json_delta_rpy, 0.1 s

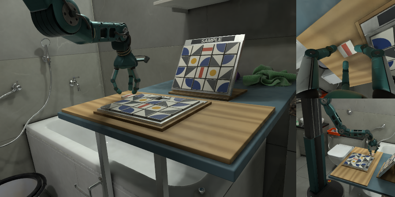R 523 233 47, 0 5 -100, -80 -60 -3, 54, tips 0 -35 152, 30 18 152, -30 17 153. Base. Camera 43 -473 211, 62 75 -24, 75 -65 -8

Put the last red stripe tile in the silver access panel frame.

{"arm": {"position": {"x": 0.8, "y": -0.2, "z": -3.3}, "rotation": {"roll": 0.1, "pitch": 0.2, "yaw": 0.2}, "grip": 0.33, "thumb": {"thumb_x": 0.0, "thumb_y": 3.2, "thumb_z": 0.0}, "index": {"index_x": -2.5, "index_y": -0.8, "index_z": -0.5}, "middle": {"middle_x": 3.3, "middle_y": -2.8, "middle_z": 0.1}}}
